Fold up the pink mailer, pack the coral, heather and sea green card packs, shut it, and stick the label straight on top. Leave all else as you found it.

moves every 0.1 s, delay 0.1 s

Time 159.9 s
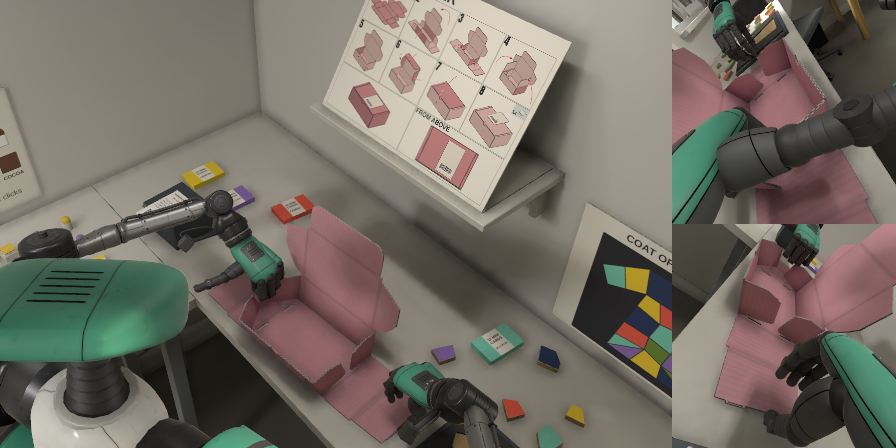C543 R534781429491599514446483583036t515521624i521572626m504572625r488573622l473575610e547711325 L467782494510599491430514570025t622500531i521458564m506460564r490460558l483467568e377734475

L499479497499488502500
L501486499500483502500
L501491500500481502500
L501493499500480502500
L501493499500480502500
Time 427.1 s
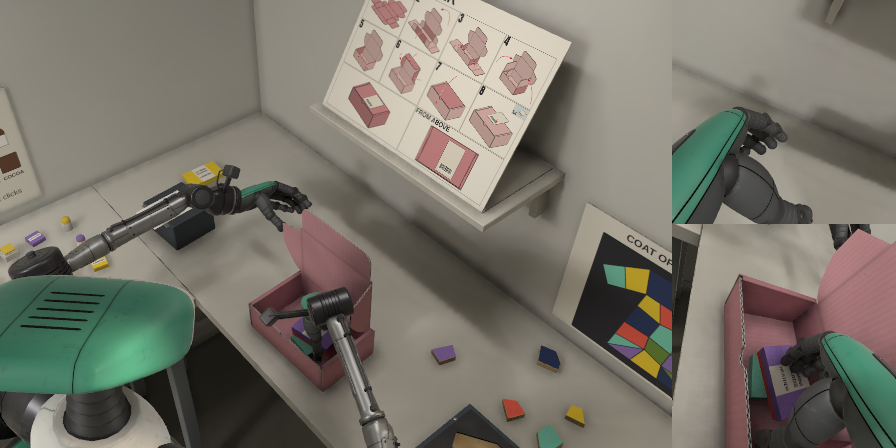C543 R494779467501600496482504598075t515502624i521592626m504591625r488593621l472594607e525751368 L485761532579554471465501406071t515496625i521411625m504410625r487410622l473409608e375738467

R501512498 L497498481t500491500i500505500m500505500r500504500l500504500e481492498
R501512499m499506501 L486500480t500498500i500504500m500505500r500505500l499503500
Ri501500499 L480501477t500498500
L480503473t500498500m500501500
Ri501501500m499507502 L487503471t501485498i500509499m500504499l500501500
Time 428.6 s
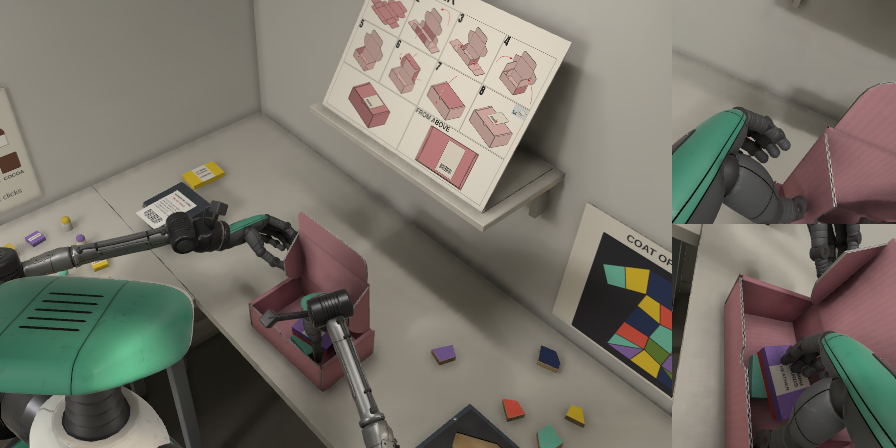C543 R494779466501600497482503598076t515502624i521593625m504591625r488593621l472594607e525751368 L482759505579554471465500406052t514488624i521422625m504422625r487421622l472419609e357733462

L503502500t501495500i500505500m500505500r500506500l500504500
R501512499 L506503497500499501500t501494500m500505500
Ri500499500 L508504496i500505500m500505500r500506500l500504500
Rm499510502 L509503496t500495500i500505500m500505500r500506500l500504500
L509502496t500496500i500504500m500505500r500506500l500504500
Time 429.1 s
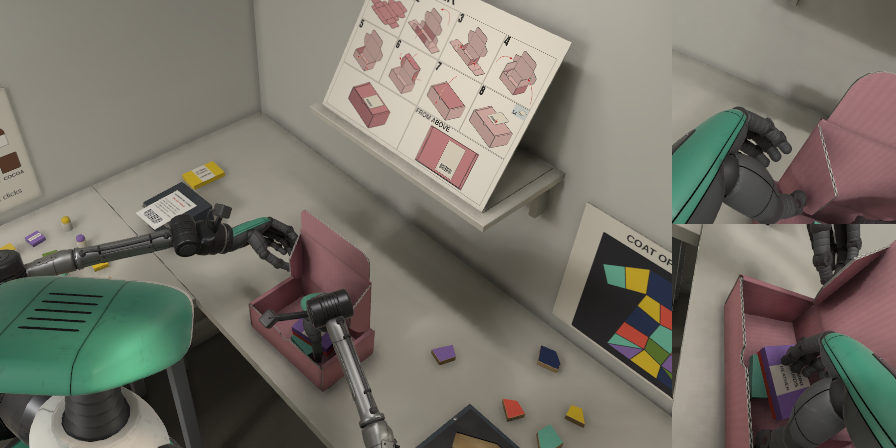C543 R494779466502600497482503598076t515502624i521593625m504592625r488593621l472594607e525751368 L484760503579555472466500406040t515483624i521427625m504428625r487428622l472424609e358735462

L508501496t500496500i500505500m500505500r500506500l500505500
L508501497t500496500i500502500m500505500r500506500l500505500
L509501497t501496500i501500500m500505500r500506500l500505500
L509501497t501495500i500499500m500501500r500506500l500505500
Rm499511502 L509501496t501495500r500506499l500506500
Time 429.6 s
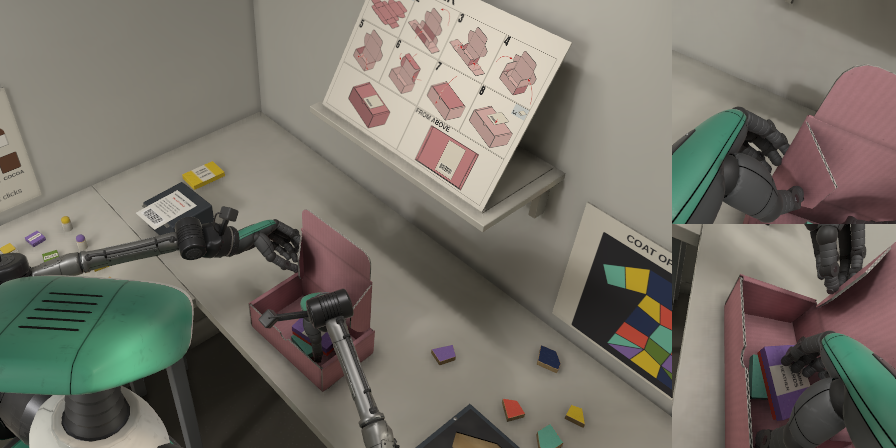C543 R494779467502600497482503598075t515502624i521592625m504592625r488593621l472594607e525751368 L486760502579555472466501406032t514478624i521430626m503432626r487438622l472431609e360737463

L510501495t501495500r500506499l500506500
Rm501511502 L510501495t501495500m501502500r500506500l500506500
L509501496t501495500m501502499l500506500
L508501496t501494500r500504500l500506500
Rm502510502 L507501496499501499500t501494500m501502500l501506500
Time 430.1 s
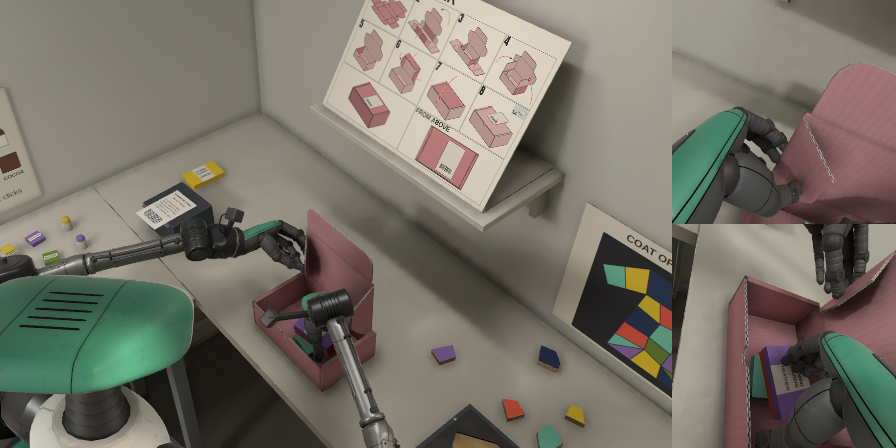C543 R494779467502600497482503598076t515502624i521592625m503593625r488593621l472594607e525751367 L489760501579555473467501406029t514472625i521427626m503429626r487447622l472441610e362738463

Lt501494500m501501500l501505500
Lt501493500m501501500r500501500
Rm503510502 Lt501493500
Lt501492499m501501500
Rm503509502 Lt501492499m501501500
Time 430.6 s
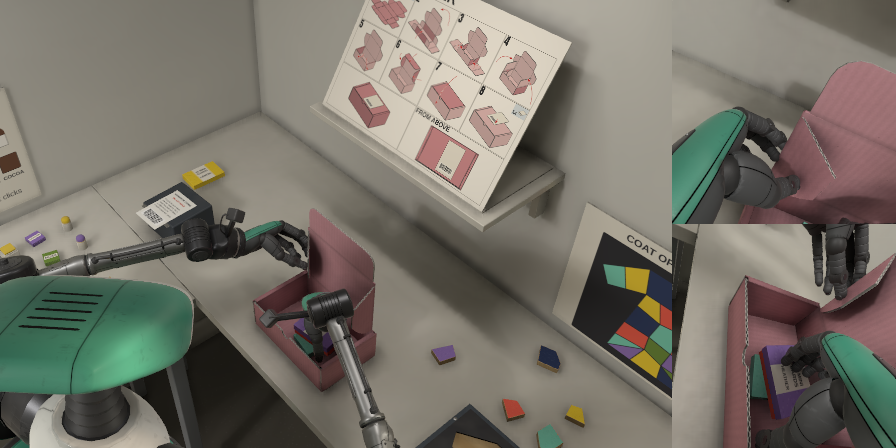C543 R494779467502600497483503598076t515502624i521592625m503593626r488593621l472594607e525751367 L489760501579555472467500406024t514466625i521426626m503426625r487449622l473447610e363739463

Lt501492499i500503499m501500500
Lt502484494i500510498m501504499r500484500l500484500
Lt504470485i499520495m501509498
Lt507461474i499527492m501514497
Lt506471480
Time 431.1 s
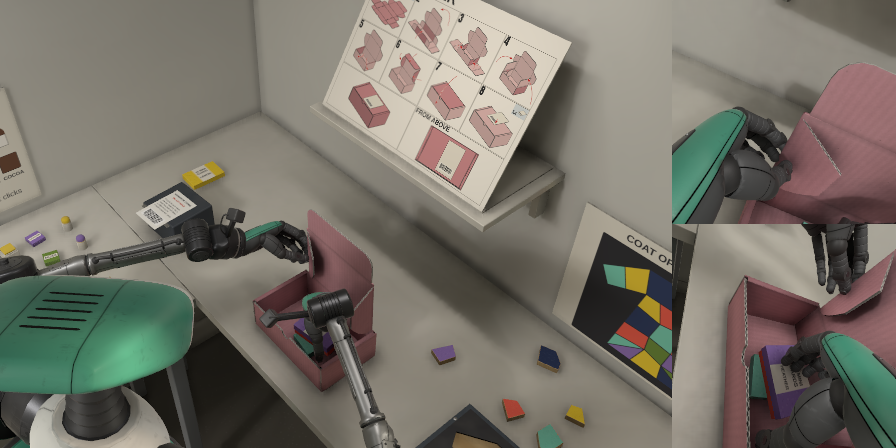C543 R494779467502600498483503598076t515502624i521592625m504593626r488593621l472594607e525751367 L489760501579555472467500406000t515444618i521431625m503429624r487435622l473433610e363739463

Rm503509501 Lt505483489i499523492m501513497
Rt500502500m503508501r500499500 Lt505487491
Rt500507500i500494500m501496500r500493500l500495502 Lt502494496i499511497m501506498
Rt500512500i500488500m500489500r500488500l500489502 Lt500500499i500499500m500499500
Rt500513500i500488500m500488500r500487500l500488501 Lt500501500m500498500r500499500l500499500
Rt500511500i501487500m500488500r500488500l500489500 Lt500501500i500498500m500497500r500498500l500498500
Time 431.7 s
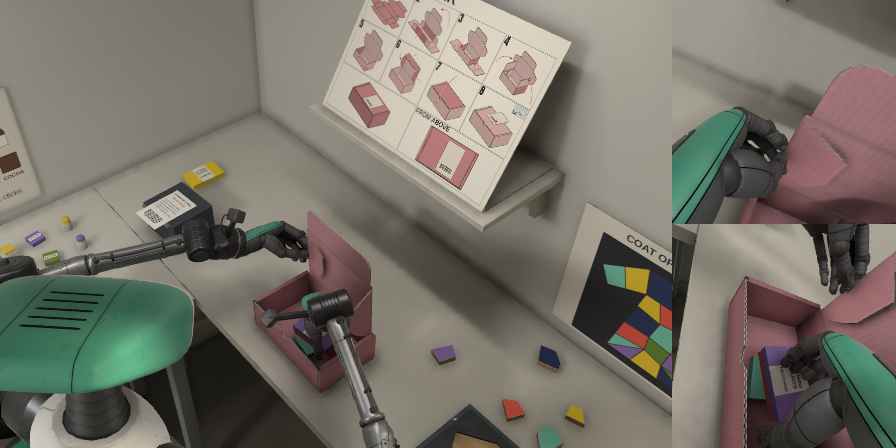C543 R494779467502600498483503598066t515508624i520588625m504589625r488586621l472588609e525751368 L490760500579555472467500406000t514440615i521431625m503430624r487433622l473431610e363739463

Rt500510500i501487500m500488500r500488500l500490500 Lt501503501i500499500m500498500r500497500l500497500
Rt500509500m500488500r500488500l500488500 Lt501505501i500499499m500497500r500496500l500496500
Rt500509500i501487500m500489500r500493500l500490500 Lt501525507i500494500m501491501r500494500l500494500
Rt500508500m500490500r500496500l500496500 Lt502539509i500493500m501490501r500496500l500496500
Rt500503500m500496500r500497500l500498500 Lt503543507i499494500m501495501r500499500l500499500
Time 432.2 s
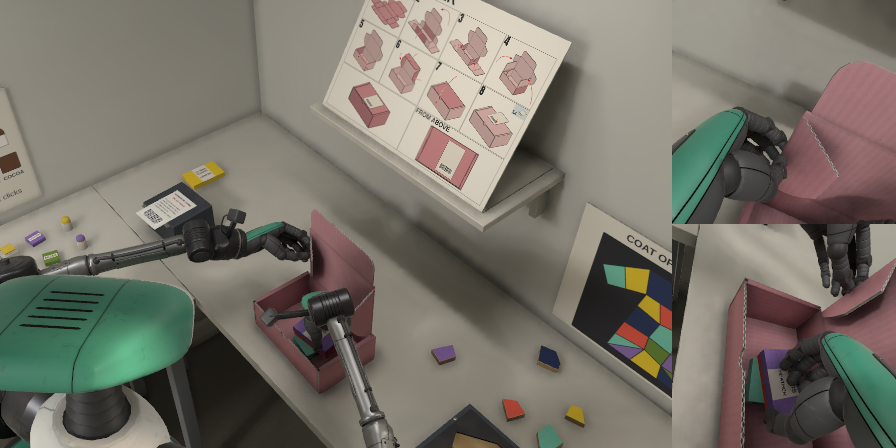C543 R494779467501600497482503598039t515524624i520585625m504571625r488568621l472569609e525751368 L490760500579554472466500406008t513447616i522425625m503423624r487428622l473426610e363739463

Rt500503500m500497500 Lt504535502i499500500m500501500
Rt500499500i501495500m500501500r500502500l500502500 Lt503523500i500503500m500504500
Rt501511497i500493500m500497499r500505500l500504500 Lt501508500i500505500m500505500
Rt502526491i500484499m500493498r500504500 Lt500499501i500505500m500505500
Rt504538481i500474497m500489496 Lt499492501i500505500m500504500
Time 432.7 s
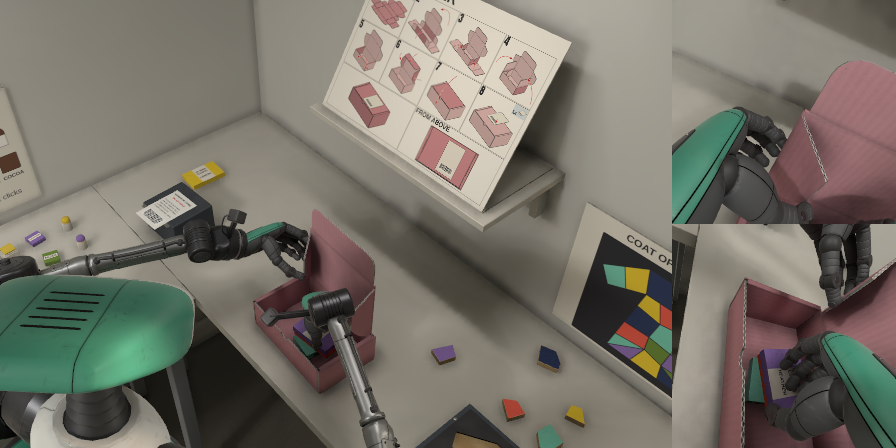C543 R494779467501600497482503598031t516530624i520586625m504565625r488568621l472570609e525751368 L490760500579554471466500406059t517496623i521423625m504421625r487427622l473425610e363739463

Rt504531482i500472495m501490496r500499500l501500500 Lt499502500i500500501m501500500
Rt502516491i500475495r500497500l501497500 Lt500480499i500508499m500504499r500502500l500502500
Rt500498503i500487497m500498500r500496500l500495500 Lt501461494i499517496m500509498
Rt496467515i501495503m499511505l500496500 Lt503449487i499524493m500513497
Rr500498500 L498500504m501513496
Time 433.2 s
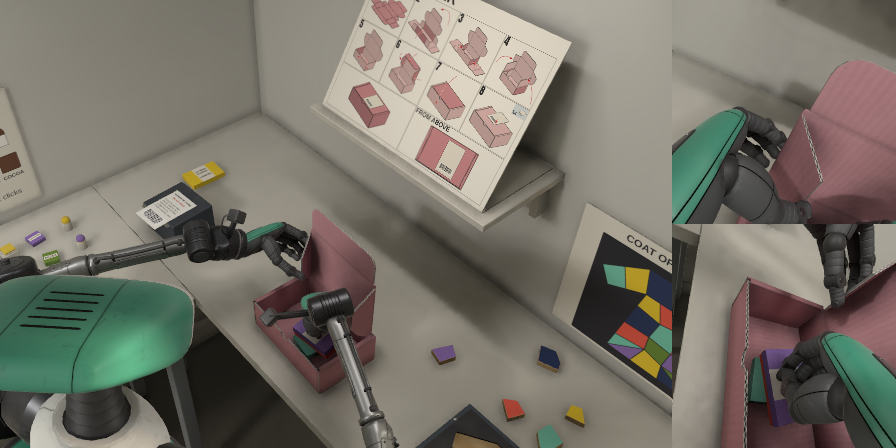C543 R493780467501600496482504598000t519564609i520568623m505553620r488567621l473569609e525751368 L490760499579554471466500406053t517493624i521426626m504423625r487428622l473426610e363739463

Rt497472511i500497503 L494499507t503451486i499527492m501516496r500503500l500503500
Ri500499502 L488498513
R501511498i500501502m500502501 L482496520t503451485e488485502
R501505497 L476493527
R500497496t500499500i500499500 L472489533t502454487i499526492m501512497
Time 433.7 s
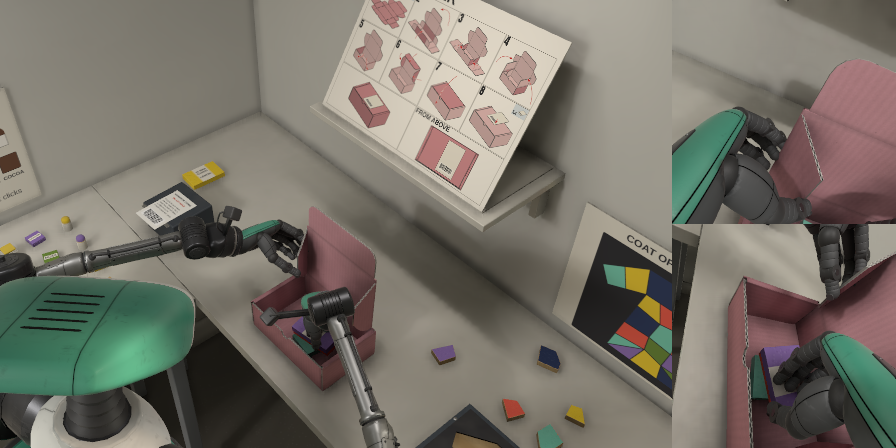C543 R493779467501600496482504598020t515530624i521565627m504564625r488565621l472567609e525751369 L486760503578555471465499406052t517492625i521425626m503425625r487432622l473429610e359734463

R500483497498501500500 L474479532502501501500t501458489i500524493m501512497
R497467497500502501500i500501499 L479471524503504504500t501461491i500523494m501512498
R497468495502506502500i500501499 L485455515506508507500t501464492i499521494m501510498
R497479494505511504500t499490502 L490444509508511510500t500465493i499522494m501509498
R497491493507515505500t499487503 L496439504510512512500t499467494i499520495m501508498
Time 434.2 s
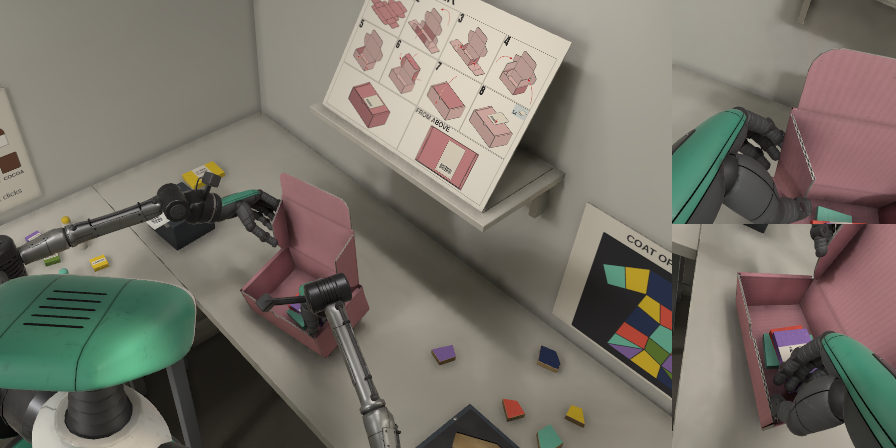C543 R492769466500600495485505599010t516539622i521564626m504565626r488565621l472567609e526748370 L476749514574560468460501408052t518492624i522424626m504426626r487432622l473429610e357728465

R497498493507517506500t498483504 L499437502510512512500m500506498
R497502492507518507500t498481504 L506444496510512512500
R495501494509518508500 L517458484510513513500t502470492i499512497m500504499r500495500l500496500e533482515
R494499496510518507500t500501500e496513486 L533477471509513513500t499514504i500486503m500495501
R495499496510518506500t501506499e494513488 L542485465509513513500m500495502
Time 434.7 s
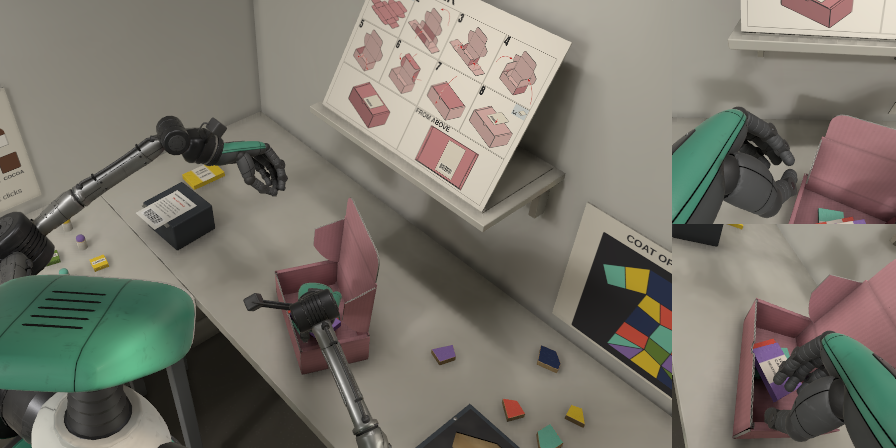C543 R490767464490599510513491599027t514523626i521564626m504565626r488565621l473567609e525755364 L477724512551579466440504420006t517459618i521444621m504433623r487431622l473428610e369720471

R495501496510517505500 L545491463509513513500r500499500
R494504495511515505500 L543493464509512512500i500496501
R493505495513514504500 L533495471506509509500m500499500
R493507494514514503500 L520497481504505505500
R493508495515514502500 L509498492502502502500
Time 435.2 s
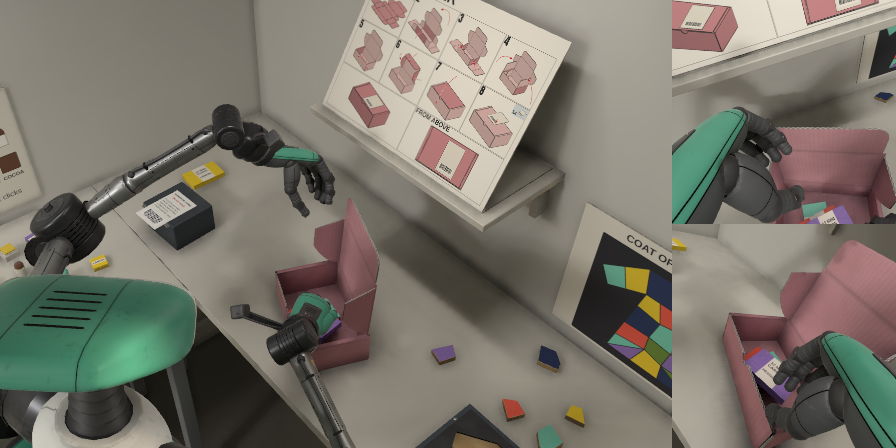C543 R487767463487594532541475588021t515528625i521564626m504565626r488565621l473567609e520763357 L497719495527592470425500434035t515478624i521428625m504428625r487427622l473426610e391714475

R494509496514514502500
R494508497512512501500 L500500500
R496506497510509501500
R497503498506505500500
hold
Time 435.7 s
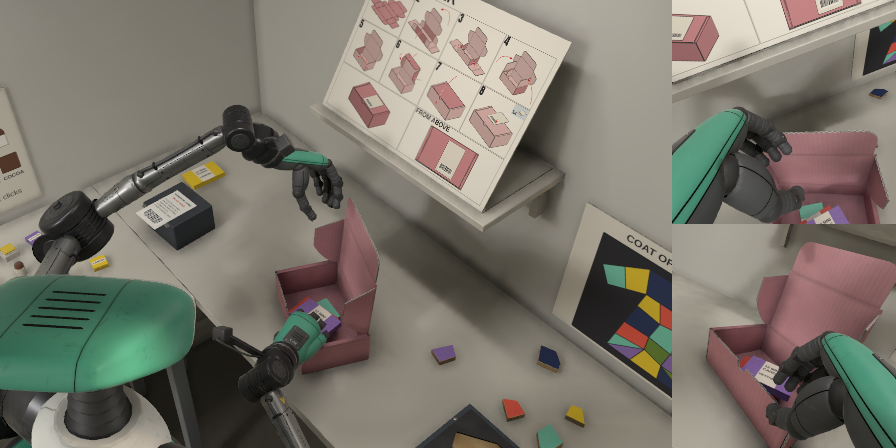C543 R484770462493583555560459569021t515529625i521564626m504565626r488565621l473567609e512771348 L499718493524593471423500436036t515479624i521428625m504427625r487427622l473426610e393713475

hold
R500501501499501501500 L500500500
R499500505496506504500
R499500511491511506500
R498499514488514508500
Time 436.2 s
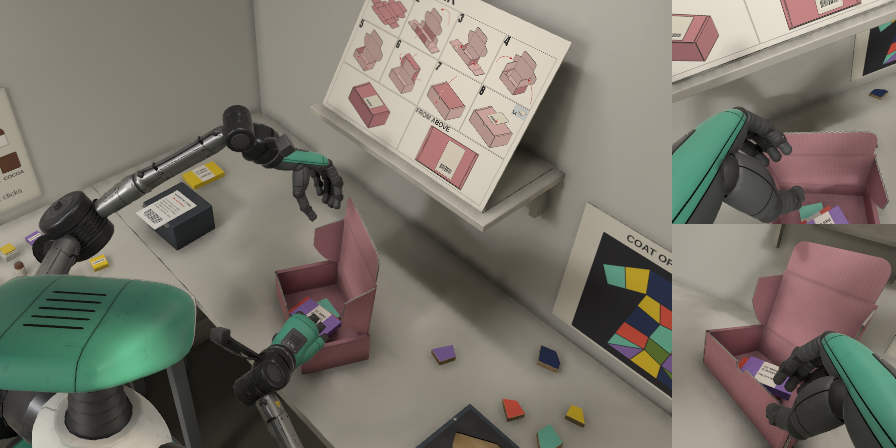C543 R484771462495583555564460566021t515529625i521564626m504565626r488565621l473567609e510772349 L499718493524593471423500436036t515479624i521428625m504427625r487427622l473426610e393713475

R498499515488515508500
R497499514488515508500e478492537
R498499514488514507500e481488537
R498499514488514508500e488482537
R497501514488514508500e495477536
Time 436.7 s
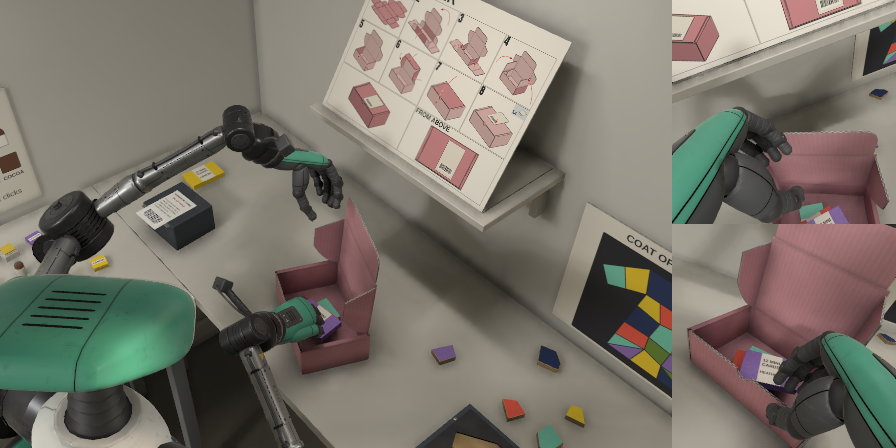C543 R483771469494592538583483554021t515529625i521564626m504565626r488565621l473567609e498769368 L499718493524593471423500436036t515479624i521428625m504427625r487427622l473426610e393713475

R498503512489512507500e500477531
R498507509491510505500e502482522
R499513505495506503500e505489511
R500517502e509494502
R501518500e510497497
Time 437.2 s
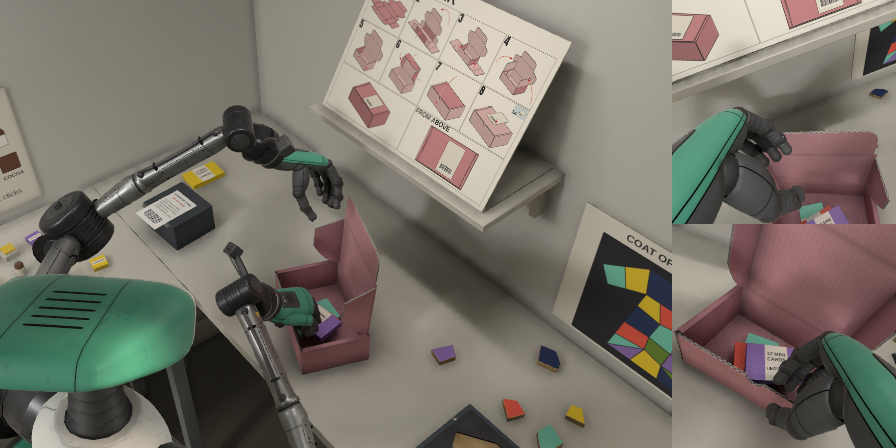C543 R482775474490597524593500538021t515529625i521564626m504565626r488565621l473567609e499760381 L499719493524593471423500436036t515479624i521428625m504427625r487427622l473426610e393713475

R501514500500500500500e508499498
R500508500e504499499
hold
hold
hold
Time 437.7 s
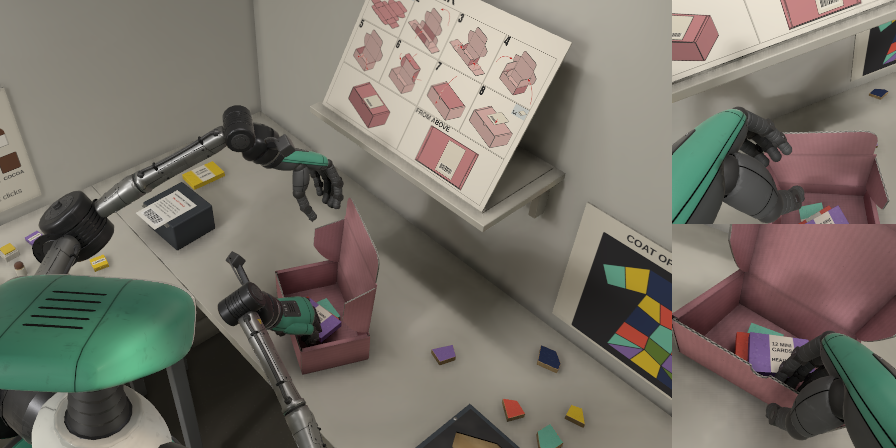C543 R482780474490597524593500537021t515529625i521564626m504565626r488565621l473567609e501759380 L499718493524593471423500436036t515479624i521428625m504427625r487427622l473426610e393713475

R501499500t500503500i500496500m500497500r500498500l500497500
R502499500t500506500i500494500m500494500r500496500l500494500e506496501
R502500500500501500500i500494500r500496500e508494502
R502499500t500505500i500494500m500494500r500496500l500494500e508494502
Rt500505500i500494500m500494500r500496500l500494500
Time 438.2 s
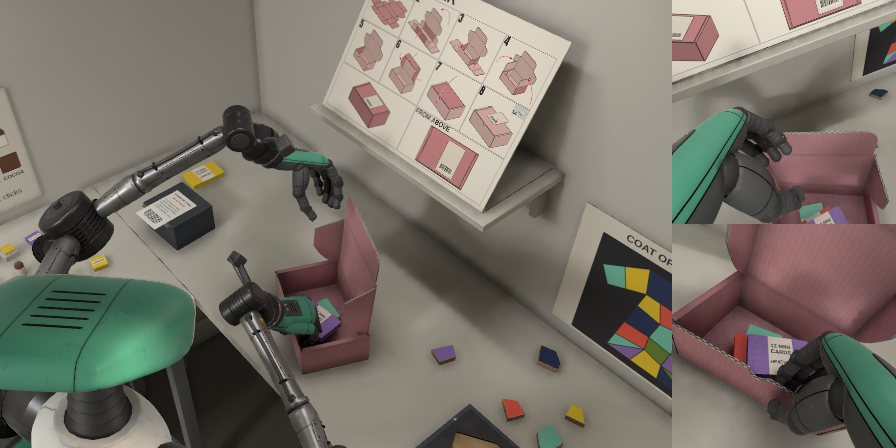C543 R483780474491597524593500537010t515534625i521558626m504559626r488561621l473561610e503758381 L499719493524593471423500436036t515479624i521428625m504427625r487427622l473426610e393713475

Rt500505500i500494500m500494500r500496500l500494500
R500500499500499500500t500505500i500495500m500494500r500495500l500495500
R501500498500498500500t500508497i499494498m500498499r500493500l500494500
R503500494500495500500t503524489i499486493m501495496r500491500
R504500489500491500500t505538478i498478488m501491494
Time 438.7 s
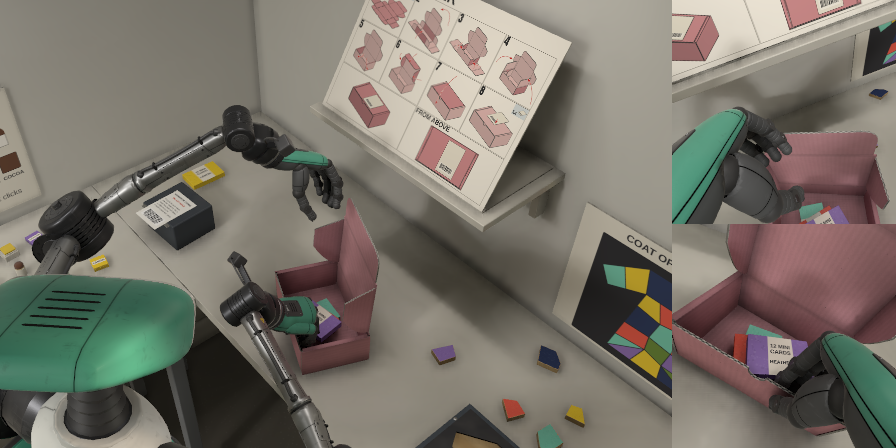C543 R483780473490597524592500540000t515539624i521553626m504552625r487551622l472551610e505758380 L499719493524593471423500436036t515479624i521428625m504427625r487427622l473426610e393713475

R506499486500488500500t506541474i498475486m501489493r501493497
R507499485500487500500t505540475i497474486r501493496l500498500
R507499485500487500500t505539476m500489494
R506500485500487500500r501495498
R507500486500487500500i498473486
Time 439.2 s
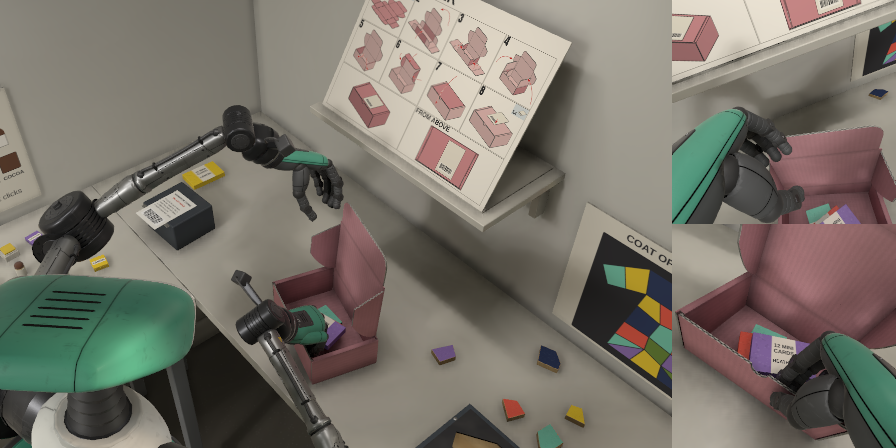C543 R486780466486597521582499557000t516541623i521553626m503551624r487549621l473549610e512760372 L499718493524593471423500436036t515479624i521428625m504427625r487427622l473426610e393713475

R507500487500486501500
R507499488500486501500
R507499489500486500500
R506499491500486500500
R505499492499488500500t504539476i498472485m502491496r501496498
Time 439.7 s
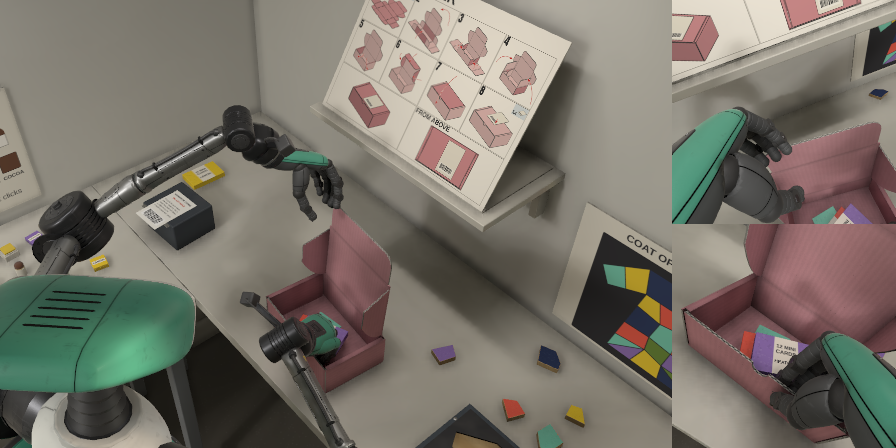C543 R489780460481597518566499575000t516541624i521554626m502551624r487548621l473549610e520760362 L499719493524593471423500436036t515479624i521428625m504427625r487427622l473426610e393713475

R503500494499493500500
R502500496
R500500498500502500500
R500499499500504500500
hold
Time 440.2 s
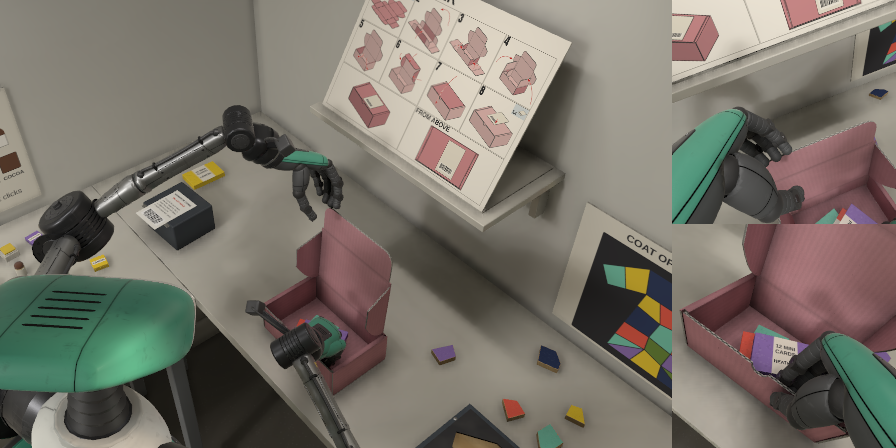C543 R490780458480597516561500579000t516541624i521553626m502550625r488548621l473549610e523760358 L499719493524593471423500436036t515479624i521428625m504427625r487427622l473426610e393713475

hold
R500500500
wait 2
L495508493504507500500
L490516487508514499500
L486521484509518499500
